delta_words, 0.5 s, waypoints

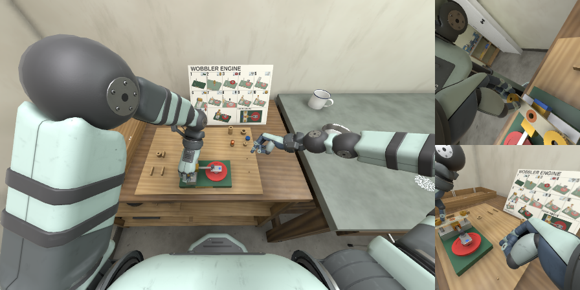R 137 455 314, -67 69 -26, -35 0 94, 0, tips 18 37 68, 14 41 105, 5 37 62, -9 34 56. L -106 482 237, -1 100 1, 26 0 97, 16, tips 15 -25 104, 21 -53 106, 5 -55 105, -8 -36 47. Base. Head 0 53. Camera 595, 0 80 60, 100 0 0

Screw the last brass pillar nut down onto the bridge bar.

R right 0t501501500i500500500m500500500r500500500 L right 1 near 1 tipaway 0 open 9t500506500i500494500m500495500r500501501 B500500500 E498500
